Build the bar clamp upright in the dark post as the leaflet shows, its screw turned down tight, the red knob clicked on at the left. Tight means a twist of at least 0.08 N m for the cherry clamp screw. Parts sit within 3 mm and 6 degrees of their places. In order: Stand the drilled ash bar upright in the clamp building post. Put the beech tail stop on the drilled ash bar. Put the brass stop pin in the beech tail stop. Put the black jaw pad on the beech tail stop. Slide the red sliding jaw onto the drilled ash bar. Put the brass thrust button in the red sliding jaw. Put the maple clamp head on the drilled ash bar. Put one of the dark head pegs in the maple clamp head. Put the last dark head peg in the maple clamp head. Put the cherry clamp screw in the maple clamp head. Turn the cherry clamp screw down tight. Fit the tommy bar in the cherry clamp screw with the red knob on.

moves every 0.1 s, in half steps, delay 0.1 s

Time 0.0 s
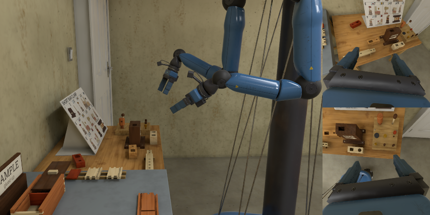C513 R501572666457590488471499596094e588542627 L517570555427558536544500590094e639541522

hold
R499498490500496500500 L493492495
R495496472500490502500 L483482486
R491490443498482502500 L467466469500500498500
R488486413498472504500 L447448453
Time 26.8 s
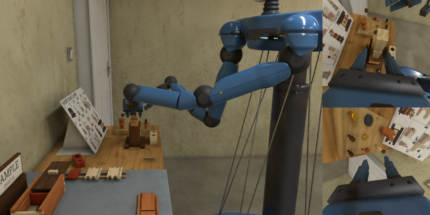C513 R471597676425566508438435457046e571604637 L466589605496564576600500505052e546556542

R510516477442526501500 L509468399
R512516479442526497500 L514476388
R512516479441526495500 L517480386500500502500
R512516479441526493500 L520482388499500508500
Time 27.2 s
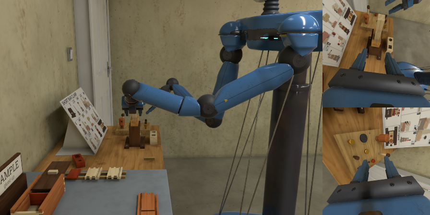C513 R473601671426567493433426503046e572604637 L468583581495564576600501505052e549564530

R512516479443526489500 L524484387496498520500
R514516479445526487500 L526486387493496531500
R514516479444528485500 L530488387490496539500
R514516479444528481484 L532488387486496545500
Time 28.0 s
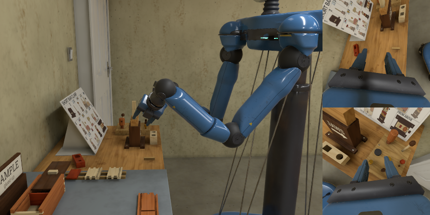C513 R478608662435568467437476574039e573604638 L481578534455565561585553506052e568586513

R509510487468518481500 L546494387463492536500
R507506491481512488500 L548496387461494532500
R504502496491506493500 L550498387456494528500
L552496389454494524500
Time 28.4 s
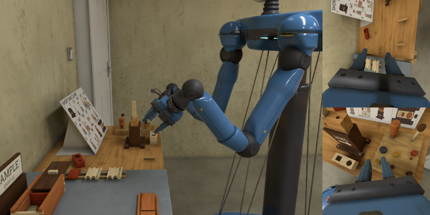C513 R480610660439568461446500584030e573604638 L493577506433565536566574489052e584595507

L554496388452494519500
L554498388449492515500
L556498386449492509500
R500500500 L558498386448492503500
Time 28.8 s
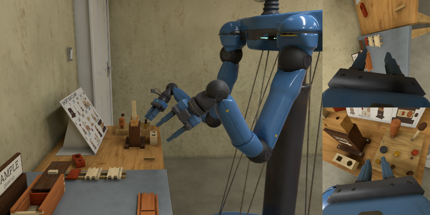C513 R480610660439569460446500584030e573604639 L504576485425565511559574467052e592598505

L558498386448492499500
L560498386447492495500
L560496386449492489500
L559496384450492483500
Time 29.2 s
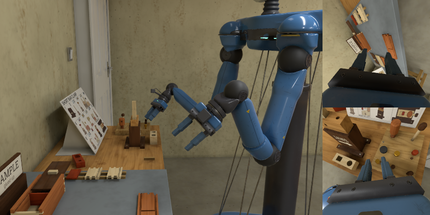C513 R480610660439568461446500584030e573604639 L519575457427565478564552443052e599600502

L557496384452492478500
L557494384453492474500
L554492390457494472500
L547494401463494471500
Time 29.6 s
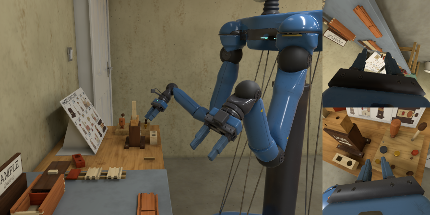C513 R480610660439569461446500584030e573604639 L532574433441565453573518434052e600598496

L535496424474494478500
L523496450483496486500
L512498475489498491500
L503498492
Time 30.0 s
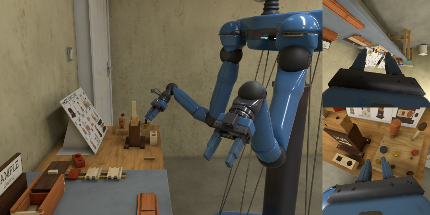C513 R480610660439569461446500584030e573604639 L537573421450564442576500435052e599597493

hold
hold
R494512497
R485524493
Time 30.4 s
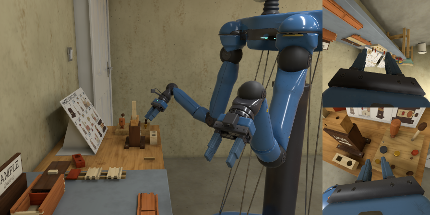C513 R480610660439568461446500584030e573604639 L537573421450564442576499435052e599597493

R481530490498500502500
R481532488
R487526491500500500500 L500500500
R491514495
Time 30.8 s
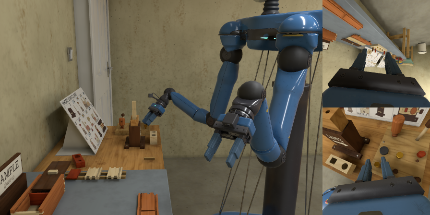C513 R476618657438568460446500584030e573605637 L537573421451564441576499435052e599597493

R496506498
hold
hold
R500498500500500500470
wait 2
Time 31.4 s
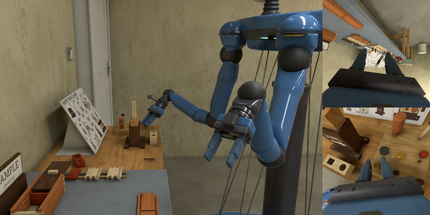C513 R475619657438568460446500584030e573605637 L537573421450564441576499435052e599597494

hold
hold
hold
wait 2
R500492500
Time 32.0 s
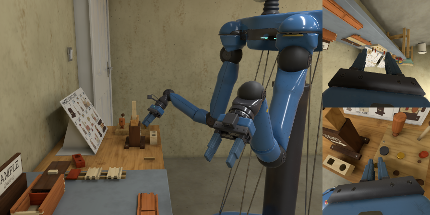C513 R475619657439568460446500584015e573605637 L537573421450564441576499435052e599597494

R500484500
R500472500
R502462500
R504456498502498502500
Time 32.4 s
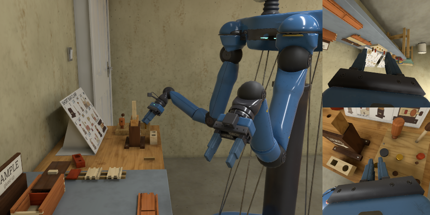C513 R475614657438568460446500584015e572604638 L537573421451564441576499435052e599597494

R506458495506494503500
R513468491517484510500
R521478484528476515500
R528488475538468521500
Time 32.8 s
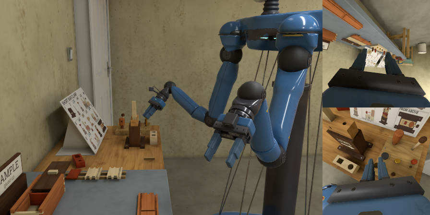C513 R478606655438569462438486577015e572604637 L537573421451564441576499435052e599597494

R531494471546462524500
R531498471549460526500
R529498469548460524500
R525498468550460521500
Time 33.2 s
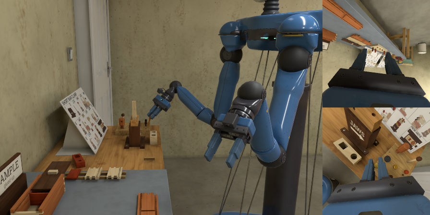C513 R485605648435569469425450544015e581606631 L537573421451564441576499435052e599597494

R523498466550460521500
R521498466550458519500
R517496464550458517500
R515498462552458515500
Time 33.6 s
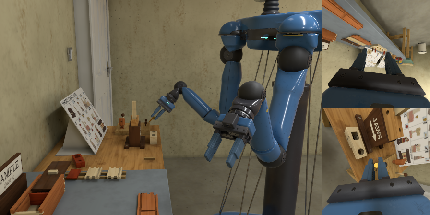C513 R489605641433570475428431496015e589607626 L537573421451564441576499435052e599597494

R511498463552458515500
R508496461552458515500
R506496459551458513500
R502498460551458511500
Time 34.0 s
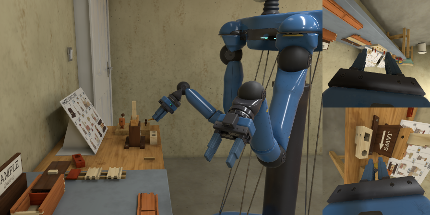C513 R491604633432571482442433453015e594607624 L537573421451564441576499435052e599597494

R498498460551458509500
R496498456553458509500
R494498454553458507500
R490496455551458505500
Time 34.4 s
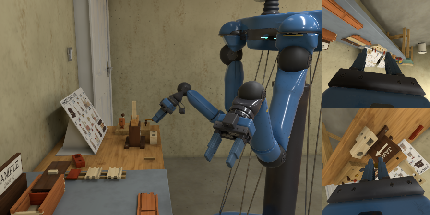C513 R490604622432573490472462412015e596606626 L537573421451564441576499435052e599597494

R488496455551458503500
R482498459545462504500
R479498468536470503500
R482498480522480502500
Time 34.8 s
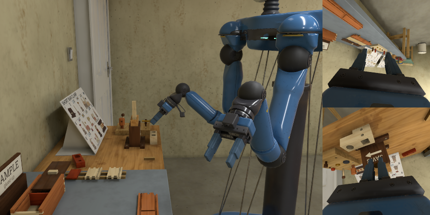C513 R486603613432573496500495400015e591607626 L537573421451564441576499435052e599597494

R487500489512490499500
hold
R498498498
hold
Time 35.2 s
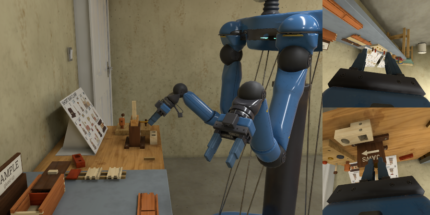C513 R485603612433574497504500400015e588607626 L537573421451564441576499435052e599597494

hold
R500500500500500502500
R496500500
R492500503500498504500
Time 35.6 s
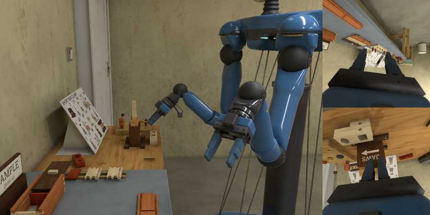C513 R484603612432573497504500400015e588607626 L537573421450564441576499435052e599597494

R490500503
R490498501
R490498499
R490500499
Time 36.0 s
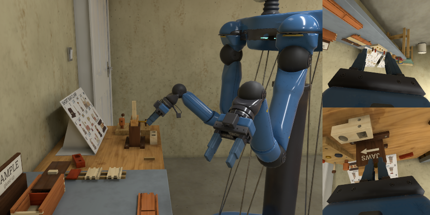C513 R482603612431572497505501400015e587607626 L537573421450564441576499435052e599597493

R490500499
R490498501
R490498501
R490500499
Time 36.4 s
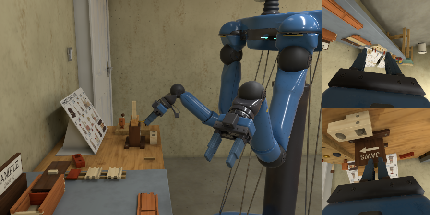C513 R480603612431572497505501400015e585607625 L537573421450564441576499435052e599597494

R490500499
R490498499
R490498501
R490500501
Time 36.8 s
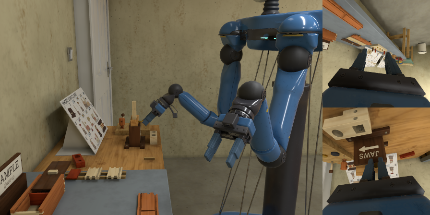C513 R477603612431572497505501400015e582606625 L537573421450564441576499435052e599597494

R490500499
R492498499
R492498499
R490498501
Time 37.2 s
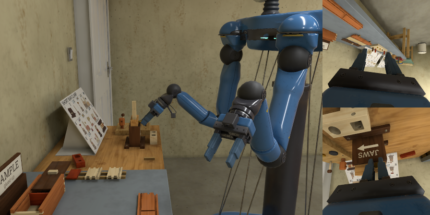C513 R475603612431572497505501400015e580606624 L537573421450564441576499435052e599597494

R490500501
R490500499
hold
hold
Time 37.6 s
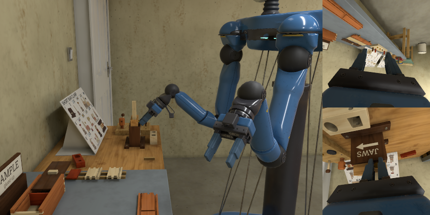C513 R473603612431572497505501400015e579606624 L537573421450564441576499435052e599597493

hold
R500500500500500500510
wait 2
R502498500
R506494501
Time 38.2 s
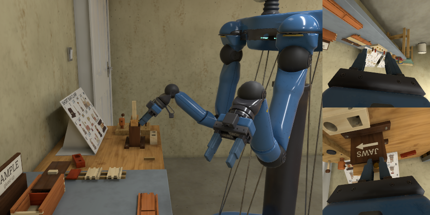C513 R473603612431572497505501400025e579606624 L537573421450564441576499435052e599597494

R512486503
R525478512
R536472525
R537480553500502502500
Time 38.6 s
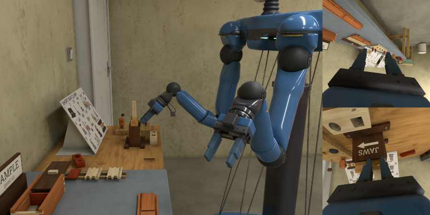C513 R476601613431572497505501400025e580606624 L537573421451564441576499435052e599597494

R530492580500506504500
R513510597500512504500
R496524607501516506500
R474536605501520508500
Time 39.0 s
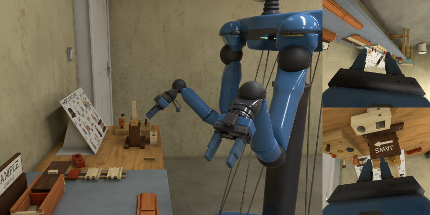C513 R482600632429570501499501400025e588607626 L537573421450564442576499435052e599597493

R457544596501522508523
R443548582501520508500
R440546566501518508500
R452536547503514506500
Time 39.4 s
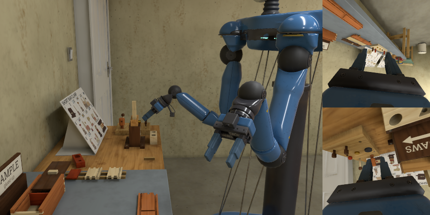C513 R472609651426566511484500401031e584606627 L537573421450564442576499435052e599597493

R466522527502508504500
R483510510
R494502503
hold
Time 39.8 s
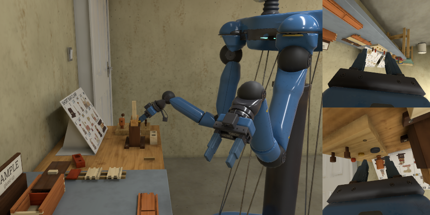C513 R466614657425564516479500402048e581606628 L537573421450564441576499435052e599597493

hold
R492510501
R484522501
R478528504500502500500
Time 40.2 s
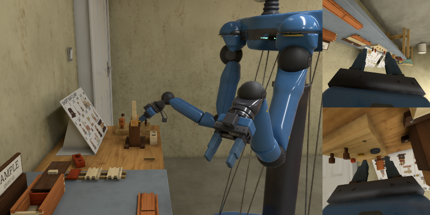C513 R464616657425564516479500402048e580606628 L537573421450564441576499435052e599597493

R478530504
R482524504
R488514503
R494506501
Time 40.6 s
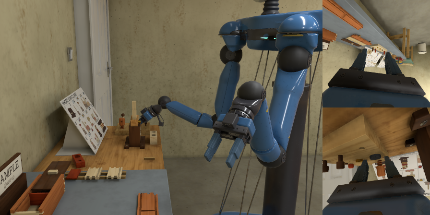C513 R460621658425564517479500402048e578606629 L537573421451564441576499435052e599597494

R498502500
hold
hold
R500500500500500500470
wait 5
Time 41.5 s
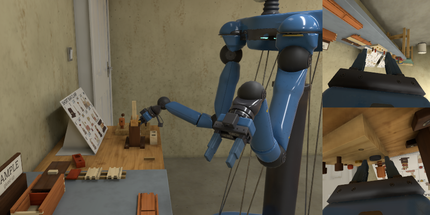C513 R460622658425564517479500402048e578606629 L537573421450564441576499435052e599597494

hold
hold
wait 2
R500492500
R500484500
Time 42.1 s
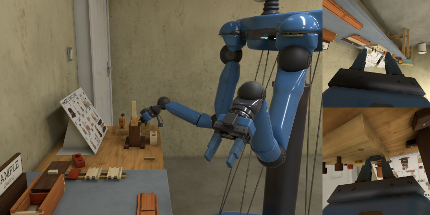C513 R460622658425564517479500402030e578606629 L537573421450564441576499435052e599597494

R500470500
R500454496
R501438486500498500500
R502424474500494502500
